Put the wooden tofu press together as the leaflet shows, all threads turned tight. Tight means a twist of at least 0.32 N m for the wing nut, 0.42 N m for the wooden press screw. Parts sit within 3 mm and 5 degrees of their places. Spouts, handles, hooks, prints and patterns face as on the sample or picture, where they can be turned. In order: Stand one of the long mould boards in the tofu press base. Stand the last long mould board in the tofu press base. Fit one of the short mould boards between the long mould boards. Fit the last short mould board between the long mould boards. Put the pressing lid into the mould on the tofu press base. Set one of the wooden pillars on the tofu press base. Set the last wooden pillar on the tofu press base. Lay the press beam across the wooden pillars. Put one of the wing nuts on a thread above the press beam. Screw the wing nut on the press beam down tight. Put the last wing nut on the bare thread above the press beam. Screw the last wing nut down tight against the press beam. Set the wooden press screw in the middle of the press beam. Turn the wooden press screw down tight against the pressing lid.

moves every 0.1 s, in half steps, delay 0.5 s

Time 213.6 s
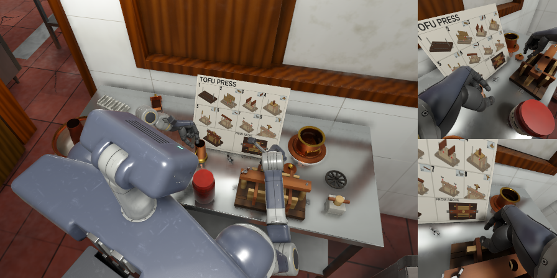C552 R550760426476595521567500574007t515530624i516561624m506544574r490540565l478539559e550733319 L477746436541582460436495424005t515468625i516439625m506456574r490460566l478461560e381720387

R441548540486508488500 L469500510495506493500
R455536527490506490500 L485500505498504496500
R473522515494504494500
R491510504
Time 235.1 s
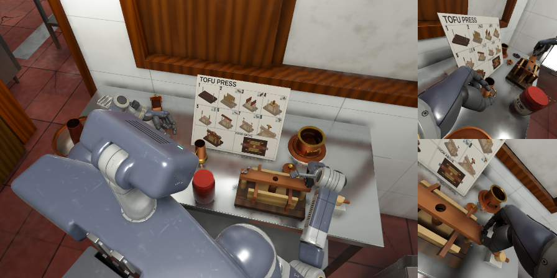C552 R590755397500600501519499598007t515530624i516562625m507544574r490540566l479539559e562729301 L454745447550565443425500434005t515468625i516439625m506456574r490460566l478461560e381718388

R501498498501578498500t500504499i500497499
R501498498500578500500t500501500i500499500e503484555
R502498497500578500500i500499500
R502498497500576500500t501499500
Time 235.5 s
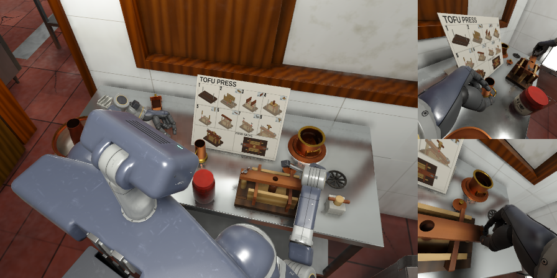C552 R590757397500600500567500575007t515531624i515563626m507544574r490540566l479539559e556733305 L454745447550565443425500434005t515468625i516439625m506456574r490460566l478461560e381718388

R499498497500576500500
R498498499500578500500i500499500
R500498500498578499500t501501500
R501500498498576499500i500498500
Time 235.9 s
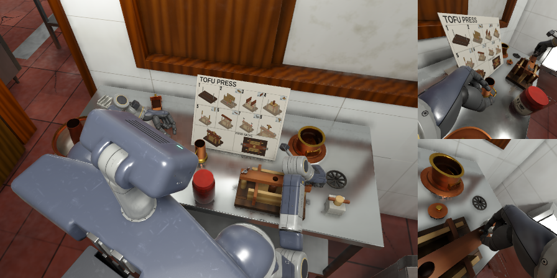C552 R590757397500600500595500532005t515533624i515562625m507544574r490540566l479539559e555732313 L454745447550565443425500434005t515468625i516439625m506456574r490460566l478461560e381718388

R500500496500576500500e495454566
R498500495500576500500
R499498493500576500500t509503500i499497499e478450568
R497498494500570500500t511504500e470450566
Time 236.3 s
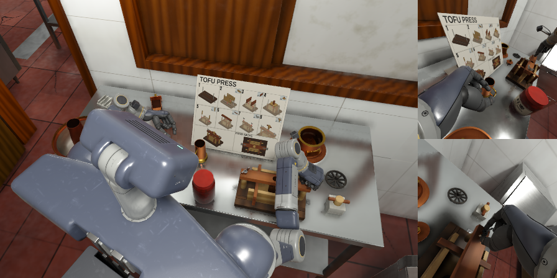C552 R590757397500600500597500475007t515531624i515563626m507544574r490540566l479539559e554726328 L454745447550565443425500434005t515468625i516439625m506456574r490460566l478461560e381718388

R496500495500562500500t514505500
R494500494502540501500t517506500
Rt519506500
R496500495501506503500t521506500i497497499
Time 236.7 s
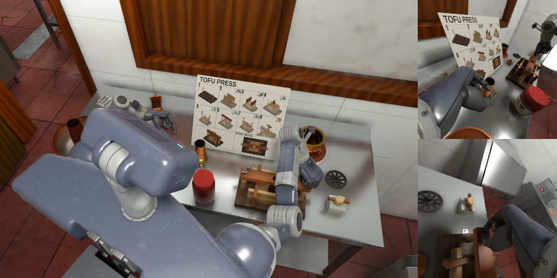C552 R590757397501600499568499426008t507530624i517563626m507544574r490540566l479539559e552717342 L455745448550565443425500434005t515468625i516439625m506456574r490460566l478461560e381718388

Rt522507500
Rt524508499
R497500494t525508498i496496498
R497500494501502503500t525508498
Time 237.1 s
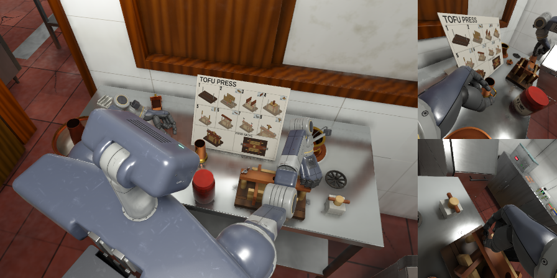C552 R590757397501600499533499405008t505530624i518562626m507544574r490540566l479539559e548708352 L455745447550565443425500434005t515468625i516439625m506456574r490460566l478461560e381718388

R497500494501478503500t525510497i496495498
R497498494502450501500i496494498
R497498494502436501500t523512496
R498498495502436501500t521514495
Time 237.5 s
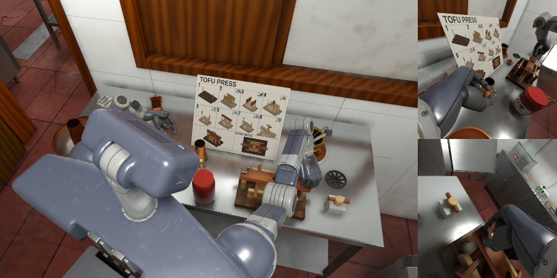C552 R590757397501600499532499405008t507530624i518563626m507544574r490540566l479539559e548707353 L454745447550565443425500434005t515468625i516439625m506456574r490460566l478461560e381718388

R500488496500458500500i498493498
R504476498500484500500t514513495
R504466500503486499500t511514495
R503460499504474498500t510514495i498493498
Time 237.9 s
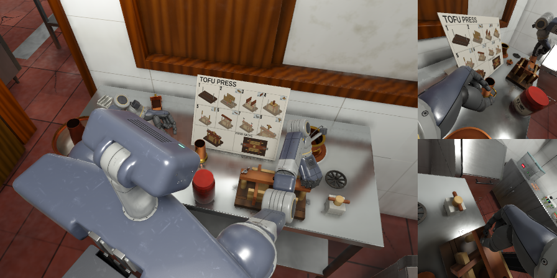C552 R590757397501600499550499413011t514528625i515563625m507544574r490540566l479539559e548714348 L455745447550565443425500434005t515468625i516439625m506456574r490460566l478461560e381718388

R504468498504454498500t509514495i498493498
R505484496503436499500t507514496
R502500497499428502500t492498502i499503501
R501502498499426502500t487491503i499505501
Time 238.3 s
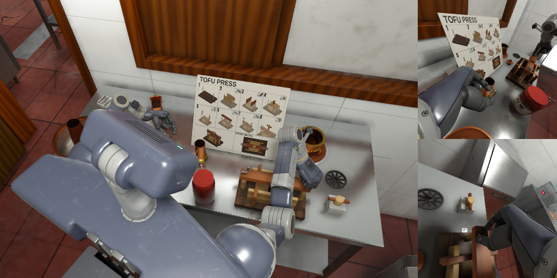C552 R589757396499600498576499435009t523529625i515563625m507544574r490540566l479539559e548721341 L454745447550565443425500434005t515468625i516439625m506456574r490460566l478461560e381718388

R501502498502426501500t486490503
R499500497502426501500
R498498496500426500500e504518445
R498500495500426500500t498499500
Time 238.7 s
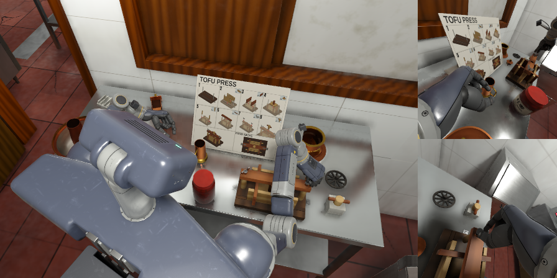C552 R590751397501600500593499463000t531542621i516556624m507544574r490540566l479539559e550726333 L454745447550565443425500434005t515468625i516439625m506456574r490460566l478461560e381718388

R500500496500428500500
R501500498502426501500
R501500498502426501500
R502500497500426500500
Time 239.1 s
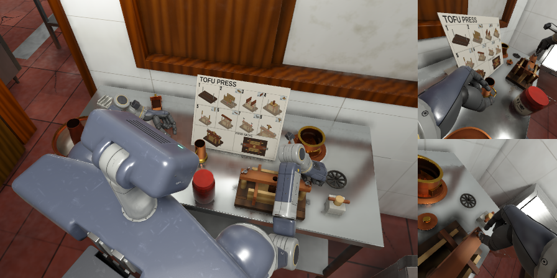C552 R590751397500600500597500526005t516533624i515561625m507544574r490540566l479539559e551733318 L454745447550565443425500434005t515468625i516439625m506456574r490460566l478461560e381718388

R500498496500426500500
R500498496502426501500
R500498496502426501500e541474496
R501500498500426500500
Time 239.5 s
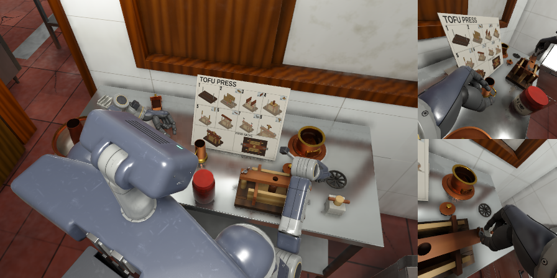C552 R590751397500600500573500568005t515532624i515561625m507544574r490540566l479539559e551735311 L454745447550565443425500434005t515468625i516439625m506456574r490460566l478461560e381718388

R499500497500426500500
R498498499502424501500
R499498497502424501500
R499498497500426500500
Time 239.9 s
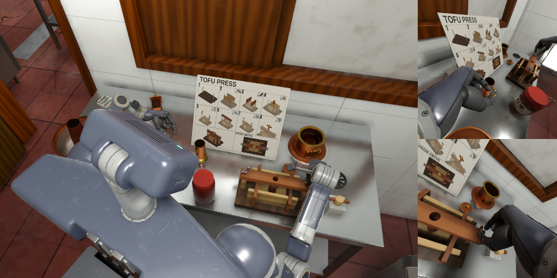C552 R590751397500600500519500598005t515532624i515561625m507544574r490540566l479539559e558731307 L454745447550565443425500434005t515468625i516439625m506456574r490460566l478461560e381718388

R499498497500426500500
R498500499500428500500
R498508499502440501500
R499518497502454501500
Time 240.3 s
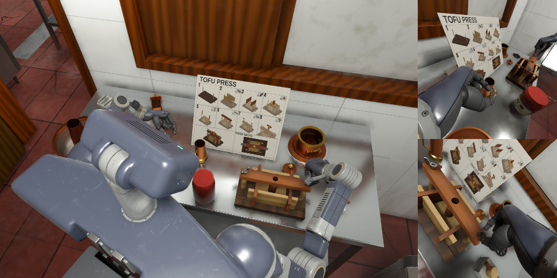C552 R590751397500600500471500596005t515532624i515561625m507544574r490540566l479539559e565725310 L454745447550565443425500434005t515468625i516439625m506456574r490460566l478461560e381718388

R500524496500462500500
R498524495498468499500
R499514497501504498500
R499506497501546498500
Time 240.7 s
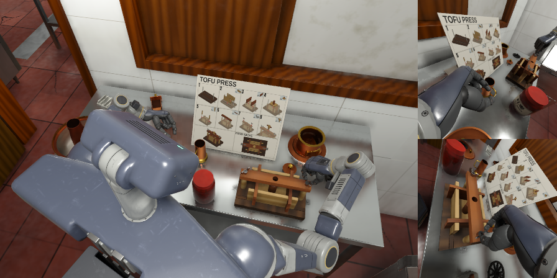C552 R590751397500600500425500566005t515532624i515561625m507544574r490540566l479539559e572714319 L454745447550565443425500434005t515468625i516439625m506456574r490460566l478461560e381718388

R500502496500568500500e488556436
R500500496500572500500t501501500
R499500497500570500500
R498498499500570500500i500499500
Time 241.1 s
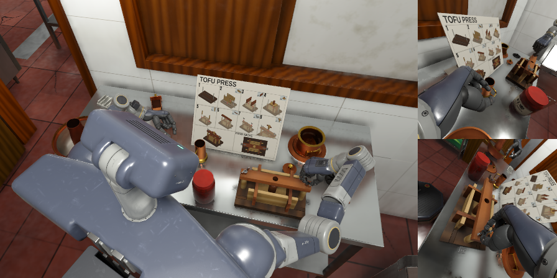C552 R590756397499600500408499540005t515532624i515561625m507544574r490540566l479539559e573707328 L454745447550565443425500434005t515468625i516439625m506456574r490460566l478461560e381718388

R498498499501572498500t504502500
R501500498501572498500t507503500
R504500498500572500500t511504500
R505500498500570500500t517505501i498500501
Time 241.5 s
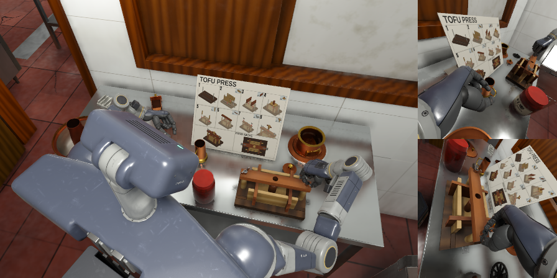C552 R590757397500600500433500574007t514531624i515562625m507544574r490540566l479539559e570718316 L454745447550565443425500434005t515468625i516439625m506456574r490460566l478461560e381718388

R506498497501548498500t521506501
R506498497501522498500t524507500
Rt526509500i496501500
R507500495t529510499
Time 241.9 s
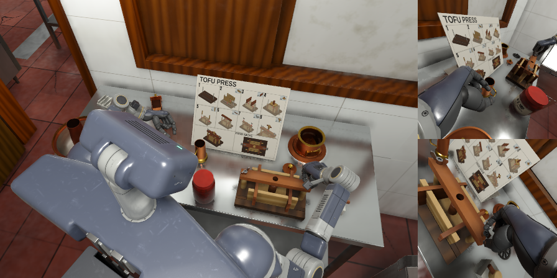C552 R589757397500600500479500598008t503529624i517561625m507544574r490540566l479539559e562728308 L454745447550565443425500434005t515468625i516439625m506456574r490460566l478461560e381718388

R507500495498502499500t531511499i495502499
R507500495498472499500t532512498
R506500497498434499500t533512498
R505500496500416500500t531513497i495501500
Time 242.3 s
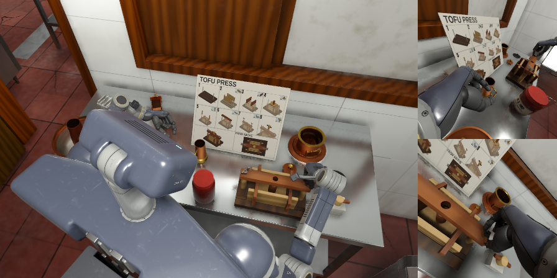C552 R589757397500600501510499600009t499528623i518560626m507544574r490540566l479539559e556733306 L454745447550565443425500434005t515468625i516439625m506456574r490460566l478461560e381718388

R501500498500418500500t527513496i495500499
R498500499500472500500e521478512
R497500498500536500500i496498499
R495498497500570500500i497497499
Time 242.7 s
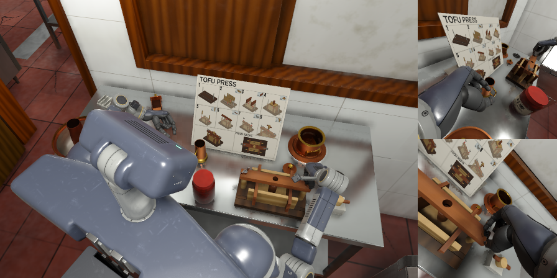C552 R589757397500600500492500600008t506530624i517562626m507544574r490540566l479539559e561729308 L454745447550565443425500434005t515468625i516439625m506456574r490460566l478461560e381718388

R498498499500578500500t520512495
R500500500503578499500i497496499
R503500499501574498500t527513495
R503498499501550498500t527514495
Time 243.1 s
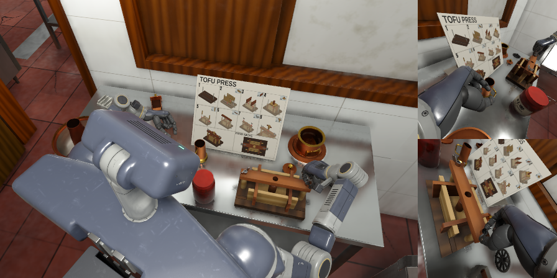C552 R590757397500600500452500588007t518532625i515564625m507544574r490540566l479539559e567723311 L455745447550565443425499434005t515468625i516439625m506456574r490460566l478461560e381718388

R503498499501524498500i497496499
Rt526515495
Rt527516494
Rt527517494i497496499
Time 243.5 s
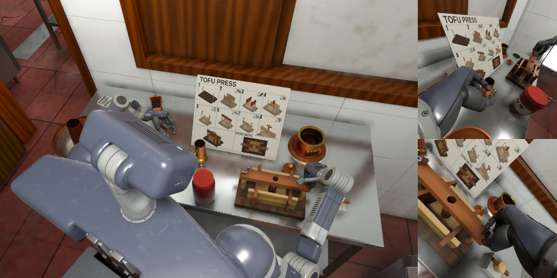C552 R589757397500600500500500600008t509530624i515563625m507544574r490540566l479539559e559731306 L454745447550565443425500434005t515468625i516439625m506456574r490460566l478461560e381718388

R502500497500514500500
R502500497500538500500t527518494
R502500497498558499500
R502500497498568499500t530519494
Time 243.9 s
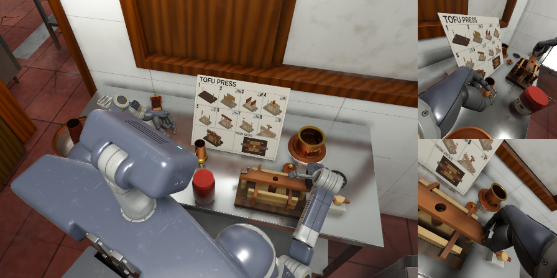C552 R590757397500600501520499598008t510530624i515562626m507544574r490540566l479539559e555733305 L454745447550565443425500434005t515468625i516439625m506456574r490460566l478461560e381718388

R505500496499572497500t532519494i496496498
R506500494499574497500t535521494e489502519
R507498492497566498500
R509498492497544498500t541521495
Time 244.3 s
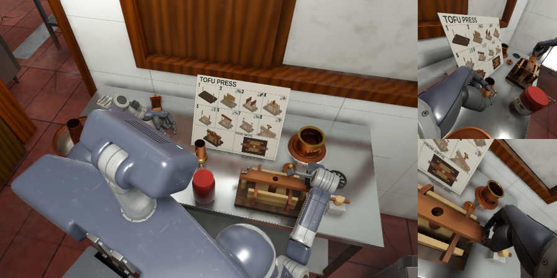C552 R589757397499600501534499594007t506530624i516562626m507544574r490540566l479539559e554734305 L454745447550565443425500434005t515468625i516439625m506456574r490460566l478461560e381718388

Rt543521496i494498499
Rt544522496i494499499
Rt544523495
R513498489499516502500t544524494i493499498
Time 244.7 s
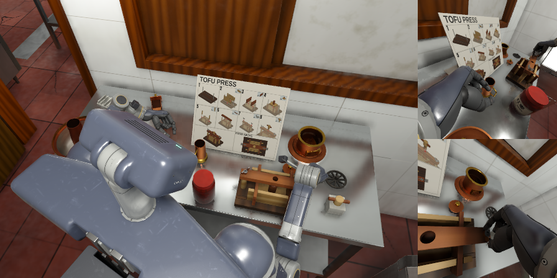C552 R588757398500600502570499572005t493532621i518560626m507544574r490540566l479539559e549736308 L454745448550565443425500434005t515468625i516439625m506456574r490460566l478461560e381718388

R513498489499498502500t544525493
R513498489497462501500t544526493
R513498489497436501500t543526492i492498498
R513498494499424502500
R512498500499420502500t535526490
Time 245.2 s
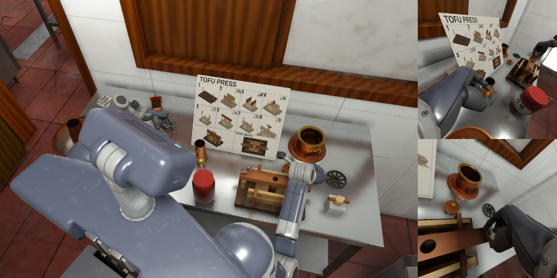C552 R588757398501600501575499566005t490532620i518560626m507544574r490540566l479539559e549736309 L454745448550565443425500434005t515468625i516439625m506456574r490460566l478461560e381718388

R508498502500418500500t532525489i495494498
R503492502503434499500t527523489i495494498
R498478503503466499500i495493498
R495464504t519521489i495492497e520482505
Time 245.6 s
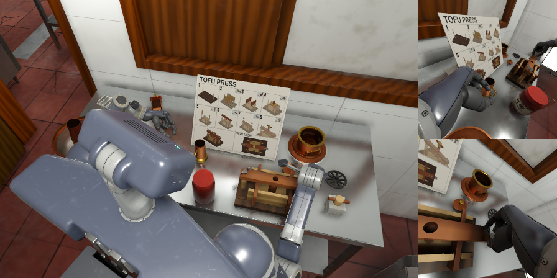C552 R588757396501600500551500586005t500534622i516564626m507544574r490540566l479539559e551736306 L454745447550565443425500434005t515468625i516439625m506456574r490460566l478461560e381718388

R495452504i496490497
R494446503t517520490
R494446503t517520490i496489496
Rt517520490i497488496
